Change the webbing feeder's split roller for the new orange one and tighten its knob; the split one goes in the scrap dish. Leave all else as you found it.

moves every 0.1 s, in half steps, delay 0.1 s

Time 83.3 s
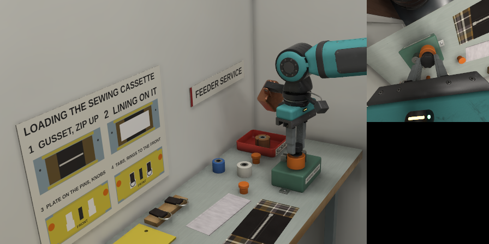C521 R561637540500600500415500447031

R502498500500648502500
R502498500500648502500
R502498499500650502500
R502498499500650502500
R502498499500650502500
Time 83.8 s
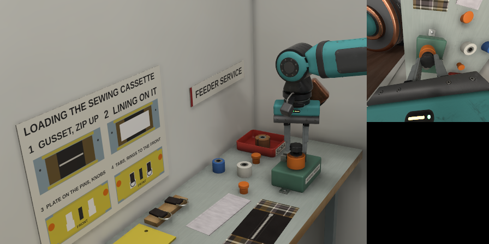C521 R562638540500600500412500547031

R502498499500648502500
R502498499500648502500
R502498499500648500500
R500498498500646500500
R500498498500628500500
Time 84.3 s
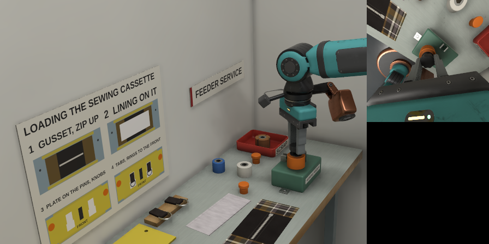C521 R562638539500600500495500600031

R500498498502604500500
R500498498502566500500
hold
hold
hold
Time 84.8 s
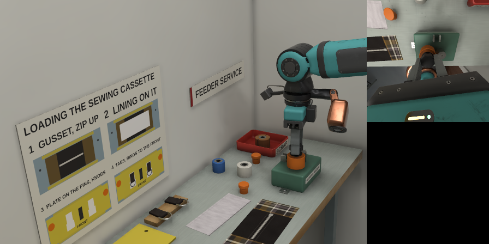C521 R562638539500600500541500591031

hold
R502498500500480500511
R502498500500454500500
R502498500502416500500
R502498500502386500500
R502498500502364500500
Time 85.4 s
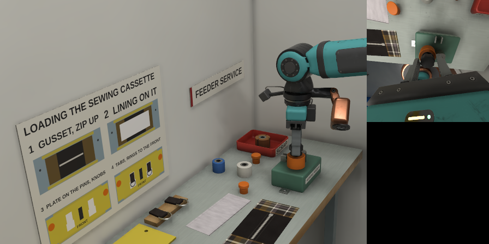C521 R562638539500600500514500599042

R502498500500354500500
R500498500500352500500
R500498500500350500500
R500498500502350500500
R500498500502350500500
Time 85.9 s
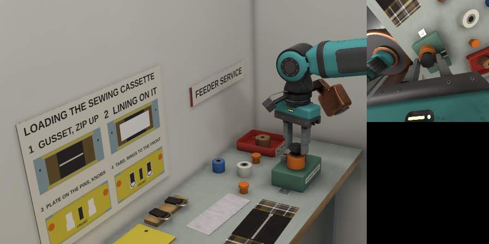C521 R562638540500600499424500565042

R500496500502352500500
R500496498502352500500
R500498498500352500500
R500498498500350500500
R500498498500350500500
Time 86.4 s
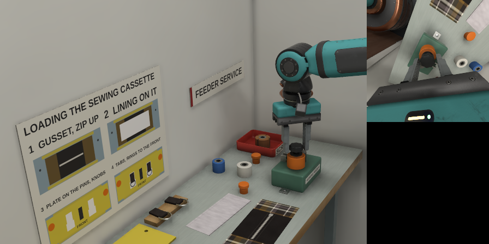C521 R561638540500600500405500467042

R500498498500350502500
R500498498500352502500
R500498498500352502500
R500498498500352500500
R500498498500350500500
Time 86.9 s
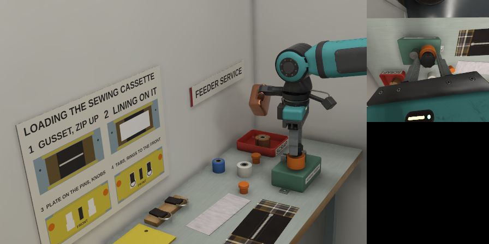C521 R561638540500600500480500402042

R503498497500350500500
R503498497500350500500
R503498497500352500500
R502498499500352500500
R502498499500352500500
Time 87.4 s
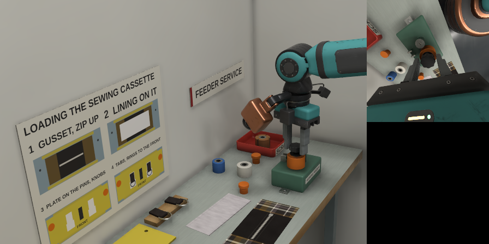C521 R561638539500600500575500434042

R502498499500352500500
R502496499500350500500
R504498499500354500500
R504498499500374500500
R502498499500400500500
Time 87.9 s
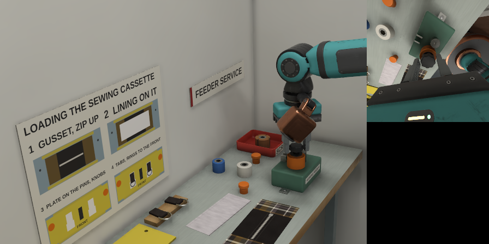C521 R562638539499600500595501530042

R502498499500438500500
R500498500500472498460
R502498500500510498460
R500498500500542500460
R500498498500582500500
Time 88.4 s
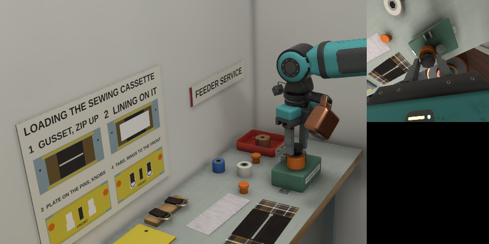C521 R562638539500600500582500558042

R500498498500614502500
R500498498500636500460
R499498498500646500500
R498498500500648500500
R498498500500650502500
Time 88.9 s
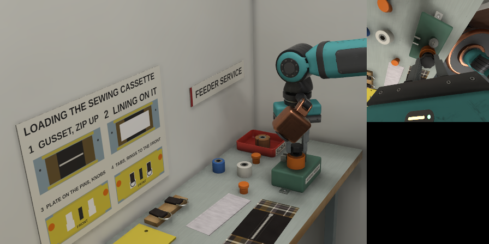C521 R562638539500600500598500480031

R498498500500648502500
R498498500500648502500
R498498500500648502500
R500498502500650502500
R500498502500650502500
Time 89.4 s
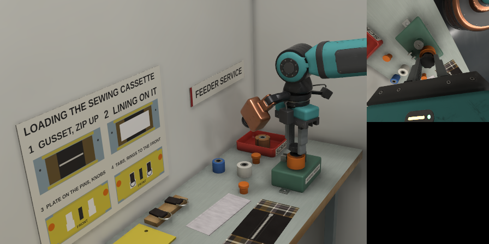C521 R561638539500600500532500405031

R500498502500650500500
R500498502500648500500
R500498502502648500500
R500498502502648500500
R501498502502648500500
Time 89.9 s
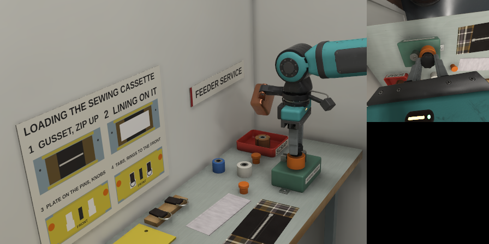C521 R562638539500600499435500424031

R501498502502648500500
R501498502502650500500
R502498500502650500500
R502498500502650500500
R502498500500648500500
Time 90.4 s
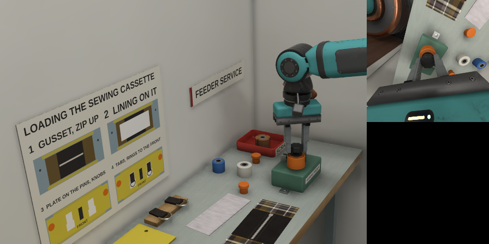C521 R562638539500600500402500518031

R502498500500648500500
R502498500500648500500
R502498499500648500500
R502498499500648500500
R502498499500646500500
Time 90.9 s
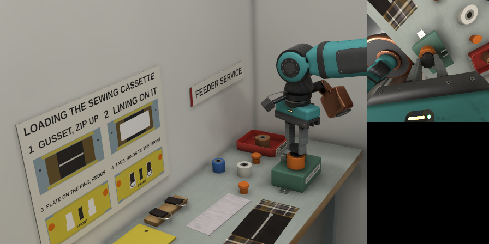C521 R562638539500600500464500593031

R502498499500628500500
R502498499500604500500
R502498499500566500500
hold
R502498499500512500500
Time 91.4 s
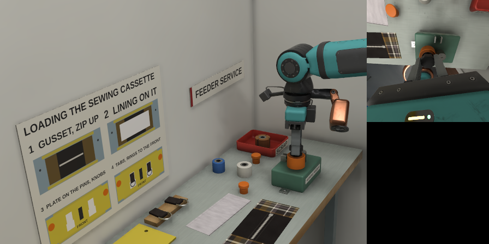C521 R562638539500600500539500592031

hold
hold
hold
R502498499500480500511
R502498500500454500500
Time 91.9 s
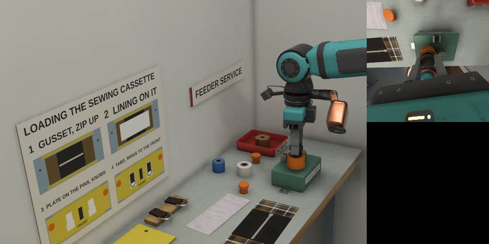C521 R562638539500600500540500592042

R502498500500416500500
R502498500500384500500
R502498500500362500500
R502498500502354500500
R500498500502352500500
